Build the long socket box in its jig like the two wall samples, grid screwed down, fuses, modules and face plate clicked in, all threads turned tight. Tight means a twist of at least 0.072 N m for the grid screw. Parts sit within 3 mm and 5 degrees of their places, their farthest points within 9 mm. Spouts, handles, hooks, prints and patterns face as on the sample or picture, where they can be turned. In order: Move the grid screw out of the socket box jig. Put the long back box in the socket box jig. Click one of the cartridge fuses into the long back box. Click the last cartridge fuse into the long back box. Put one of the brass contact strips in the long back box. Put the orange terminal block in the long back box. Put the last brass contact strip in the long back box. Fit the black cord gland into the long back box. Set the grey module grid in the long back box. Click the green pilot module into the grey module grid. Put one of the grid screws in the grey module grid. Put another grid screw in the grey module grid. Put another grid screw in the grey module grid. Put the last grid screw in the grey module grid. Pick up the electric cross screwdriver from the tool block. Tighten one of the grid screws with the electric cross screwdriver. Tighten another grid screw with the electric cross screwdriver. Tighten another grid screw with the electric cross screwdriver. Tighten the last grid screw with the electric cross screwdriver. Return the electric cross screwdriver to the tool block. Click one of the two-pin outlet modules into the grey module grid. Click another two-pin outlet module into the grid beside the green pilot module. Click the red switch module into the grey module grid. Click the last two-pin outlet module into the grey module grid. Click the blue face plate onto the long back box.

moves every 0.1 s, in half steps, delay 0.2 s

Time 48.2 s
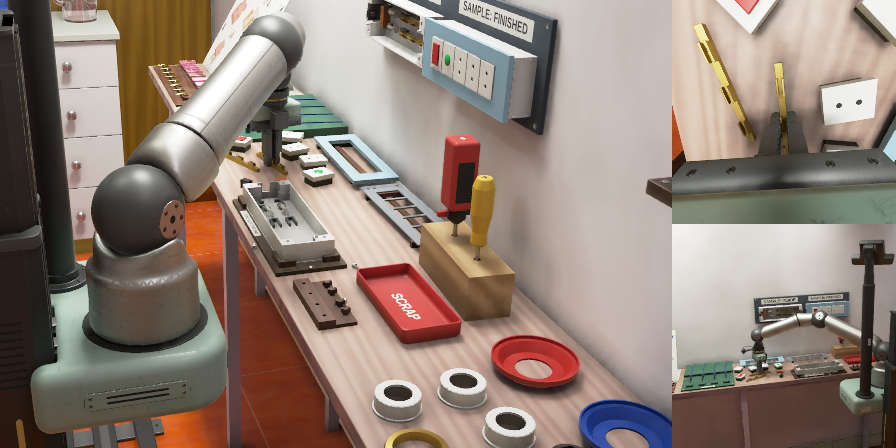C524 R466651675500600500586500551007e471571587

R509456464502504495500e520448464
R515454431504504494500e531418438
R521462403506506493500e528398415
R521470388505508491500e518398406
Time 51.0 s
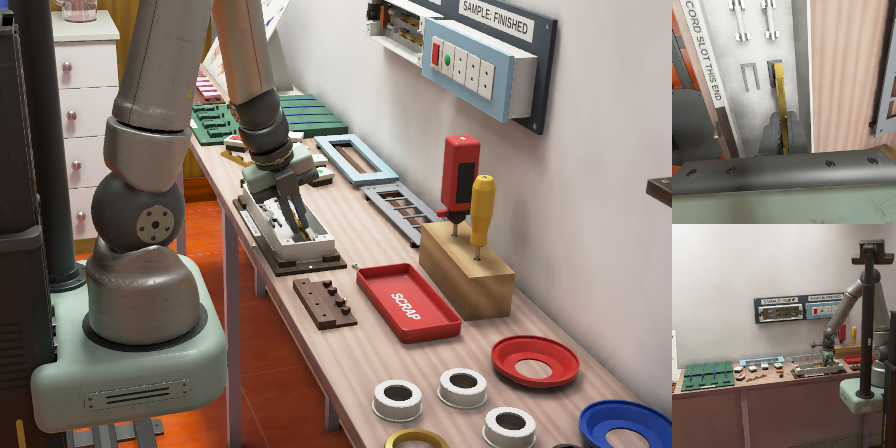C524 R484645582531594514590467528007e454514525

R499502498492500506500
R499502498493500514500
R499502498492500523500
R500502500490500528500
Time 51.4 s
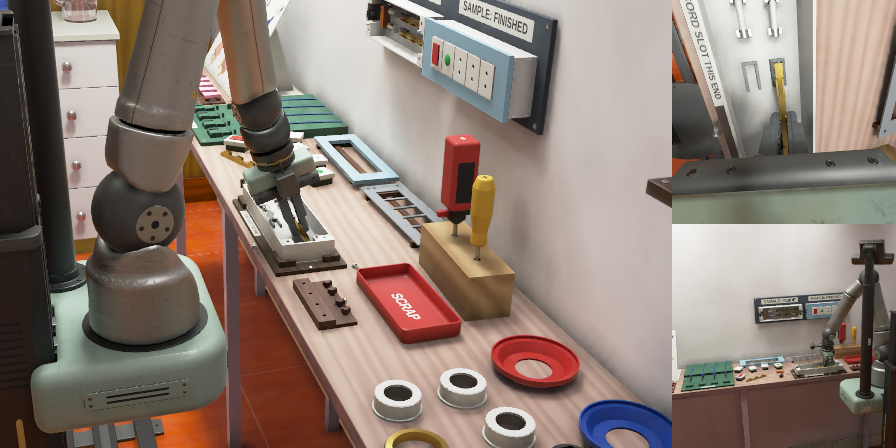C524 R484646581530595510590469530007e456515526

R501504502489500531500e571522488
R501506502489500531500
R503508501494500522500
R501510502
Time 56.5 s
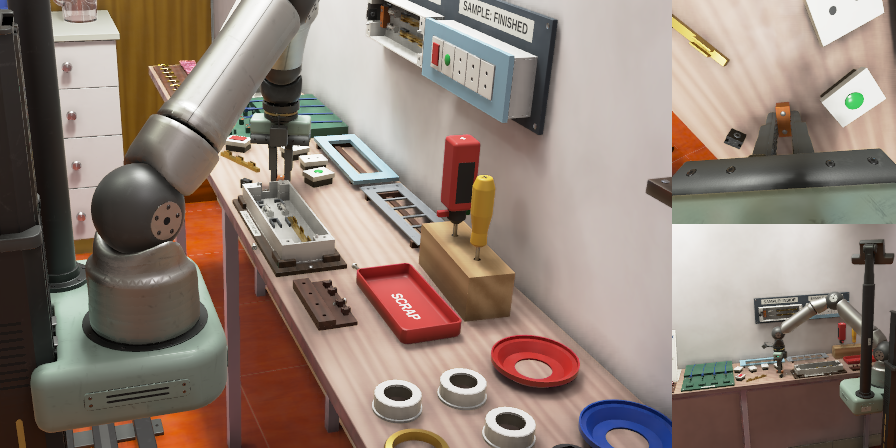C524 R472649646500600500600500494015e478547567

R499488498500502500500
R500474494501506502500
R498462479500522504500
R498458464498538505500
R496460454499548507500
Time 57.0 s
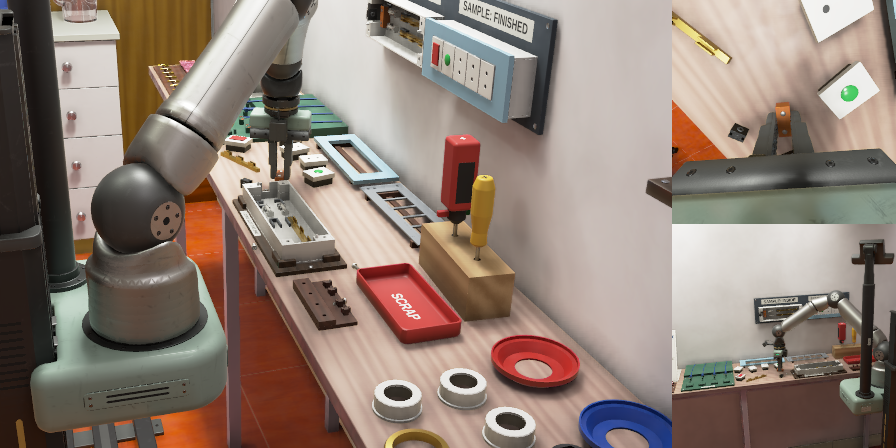C524 R472646645499600500599501490015e477545566

R498470447499556509500
R497478445500558511500
R495482446500558511500
R495486446502558510500
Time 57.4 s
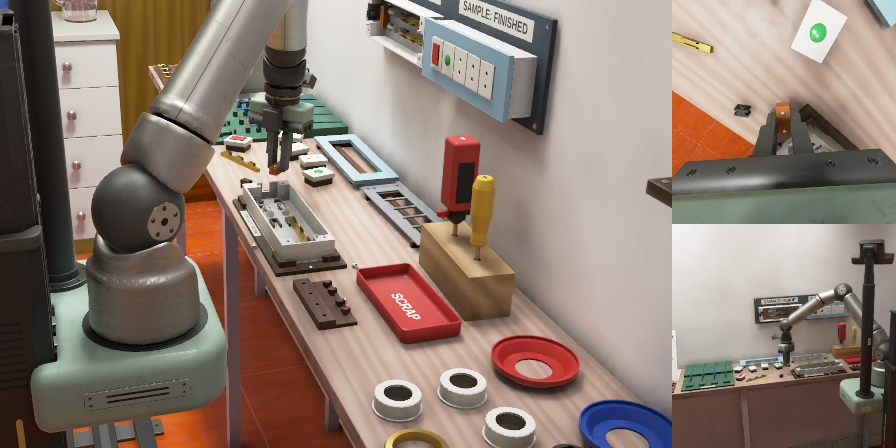C524 R471638634494600501588506453015e475535557

R494490444504558509500
R497496445504556509500
R497504450503552507500
R497514460502542506500
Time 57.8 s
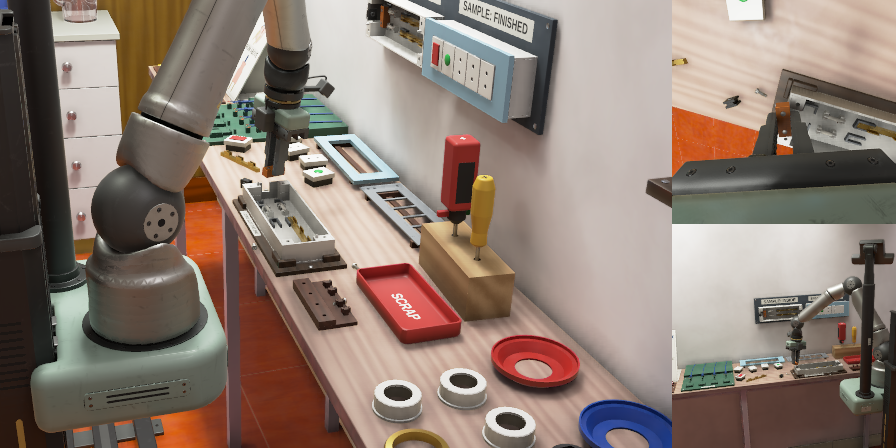C524 R470635622488599508557514419015e470526545

R498524473503530503500
R501532487501514502500
R500532496
R500520500500500500500
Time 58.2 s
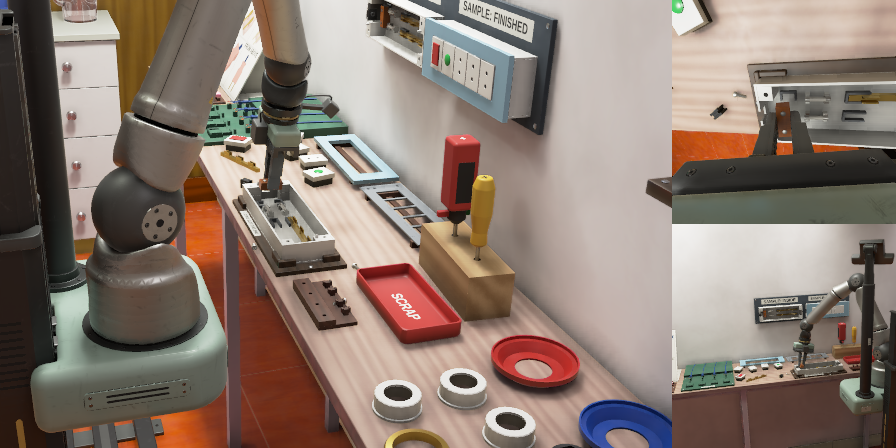C524 R469638614487598514533517407015e466522539

hold
R500500500
hold
hold
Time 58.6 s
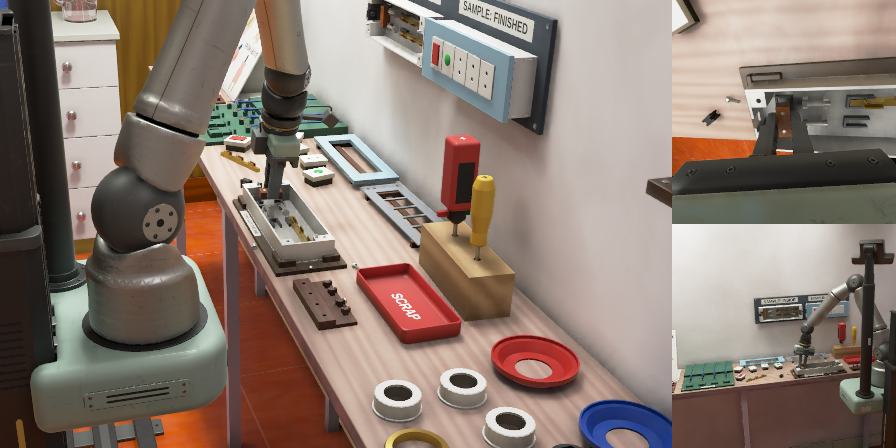C524 R470643614487598514531517407015e468523541

R498504501501498502500
R496508502
R498510501
R500508500
R504506498497500499500
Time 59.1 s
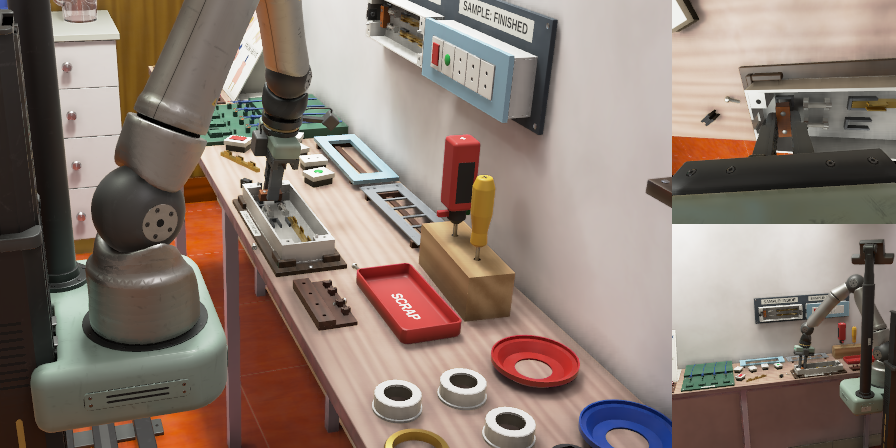C524 R469643614486598514532518407015e468523541

R504502498493500494500
R500502500486500486500
R501504502482502482500
R499506503482502483500
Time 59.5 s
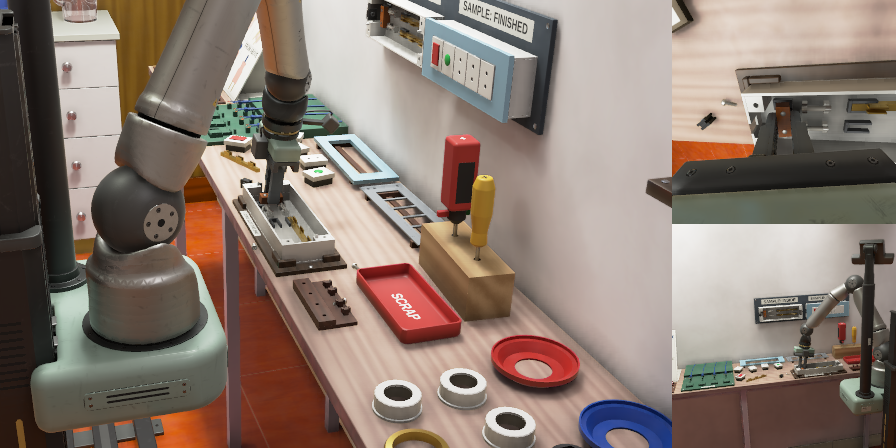C524 R470645614487598513532516407015e468524543

R498508501
R498508501
hold
hold
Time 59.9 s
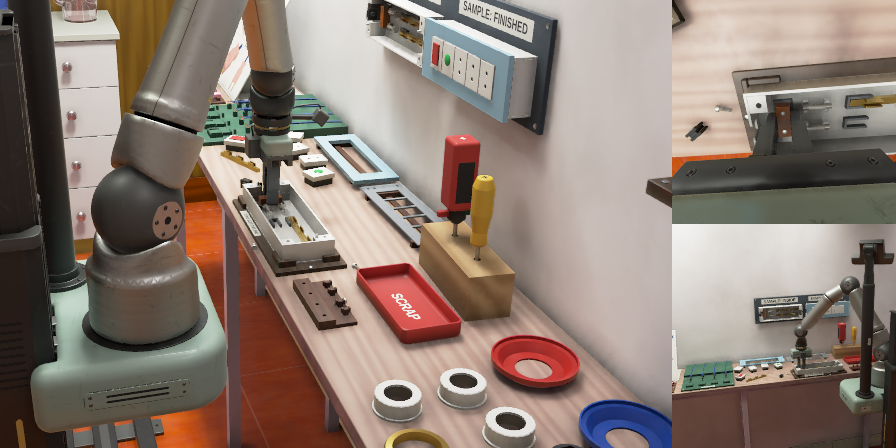C524 R469646614499600500532501405015e463525549

R500500500500500500500
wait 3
R500500500500500500510
R500500500500500500506
hold
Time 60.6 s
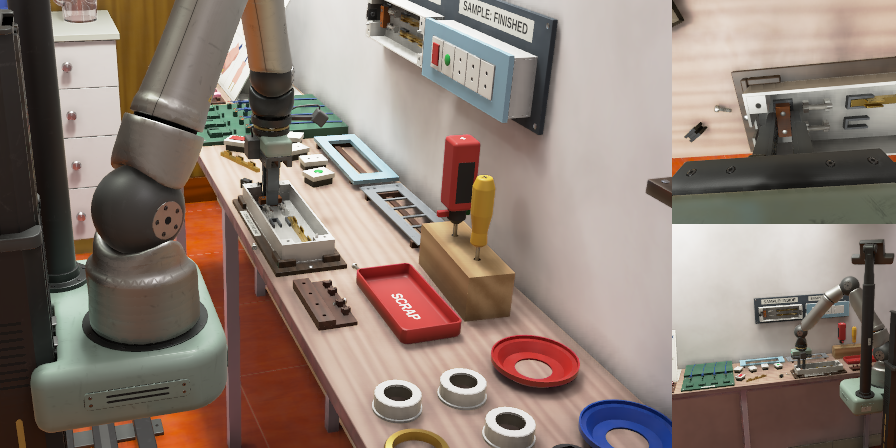C524 R469646614499600500532501405015e463525549

hold
R500494500
R500472500
R499452507500504500500
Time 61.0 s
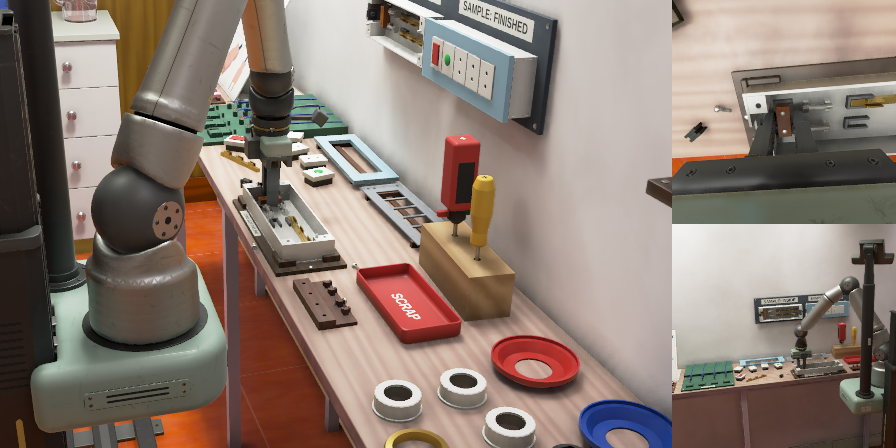C524 R469646614499600500532501405021e463525549

R490448528500516500500
R480458558500530500500
R472474585500546500500
R466488602500556500500
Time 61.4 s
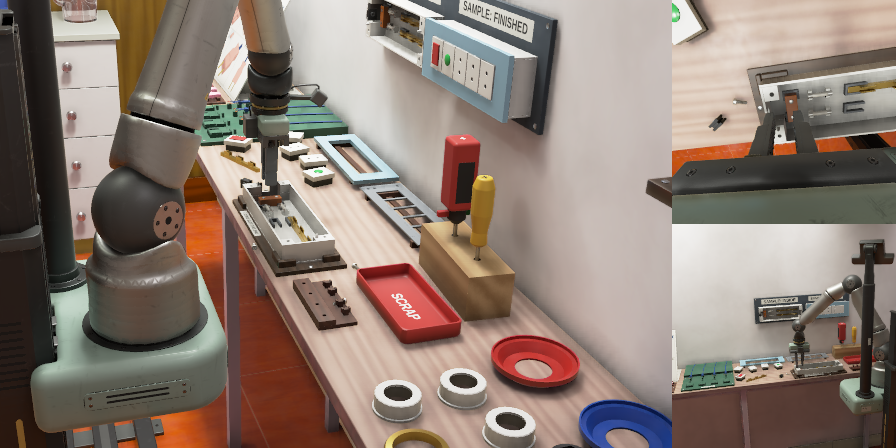C524 R468637619499600501524501403021e460523546

R462496608500558500500
R462502608500560500495
R463508610500560500500
R465512610499560498500
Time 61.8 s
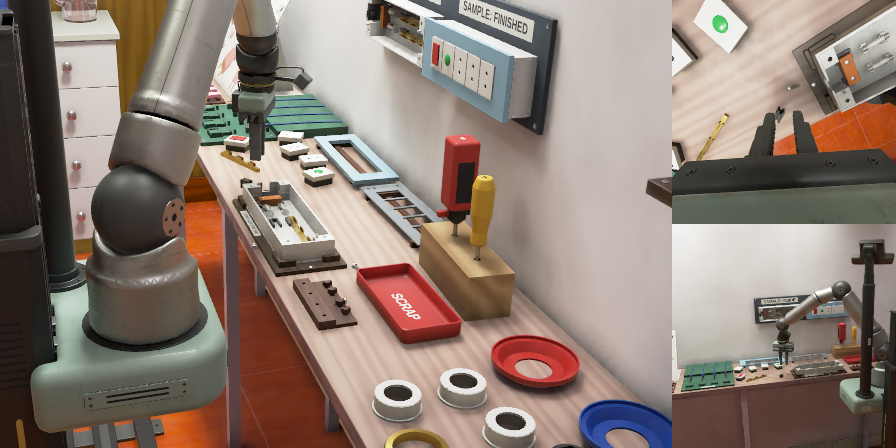C524 R461634638499600500488500401021e456530560

R464518608499560498500
R466526601502554499500
R473538582502544499500
R481540560502534499500
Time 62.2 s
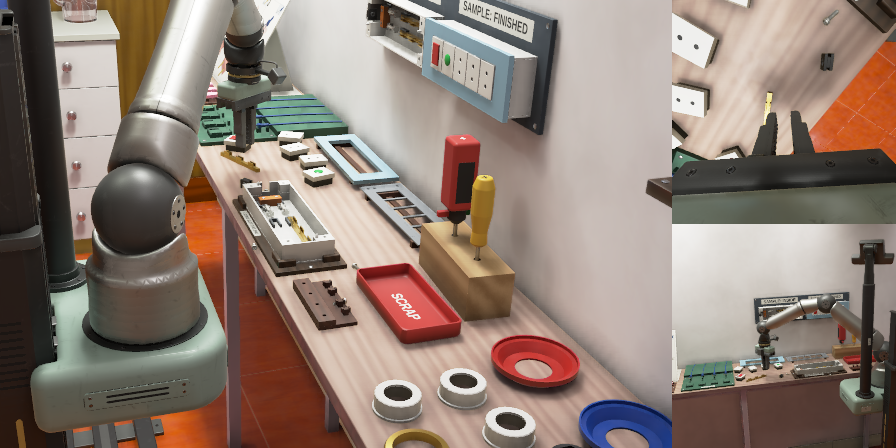C524 R453636662500600499444499417016e449545578

R490534532502518499500
R498522512
R501510502
R500504500501500502500
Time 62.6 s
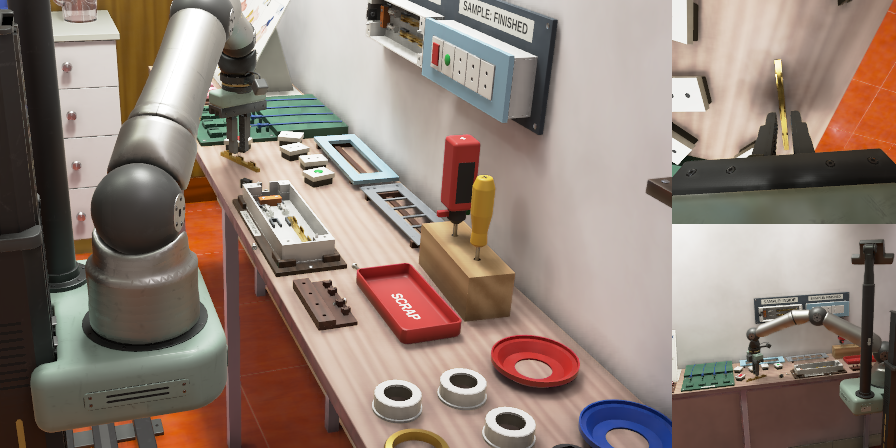C524 R449644676500600499425500434016e445560589

hold
R502500499500500500500
hold
R500500500
